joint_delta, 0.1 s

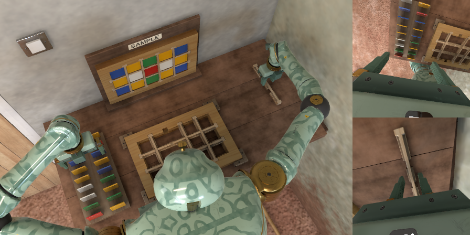R joints 94 66 -100 62 -111 90 -32, 512 -560 38, 0 1 -100, 2 -100 -1, 36. L joints 137 56 -97 120 164 -125 110, 379 237 313, 0 0 -100, 0 -100 0, 110. Torso joints 280. Base. Camera -75 90 1384, 39 -15 -91, -39 -92 -2

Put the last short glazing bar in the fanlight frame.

R470494506490514469507500 B500500500
